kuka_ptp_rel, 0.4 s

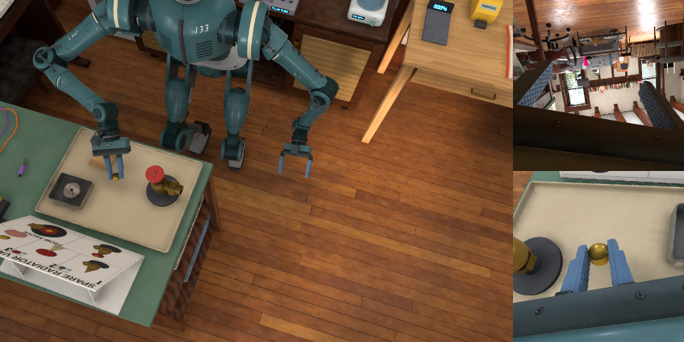R joints 59 49 -71 115 -150 59 56, 554 -148 890, 75 23 -62, 29 -96 -1, 23. L joints 24 58 -121 75 -70 -76 147, 280 442 575, 94 1 -35, 11 94 33, 109. Torso joints 335. Base. Camera 982 374 2121, -40 -5 -91, -19 98 3

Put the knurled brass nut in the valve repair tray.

R: PTP_REL {A1 -0.17, A2 0.00, A3 0.00, A4 0.01, A5 -0.46, A6 -0.18, A7 0.14}
R: GRIP(13.6)
L: PTP_REL {A1 0.02, A2 -0.01, A3 0.00, A4 -0.01, A5 0.01, A6 0.05, A7 0.00}
SET_base({forward 15.0, left -19.0, turn_left 1.89})
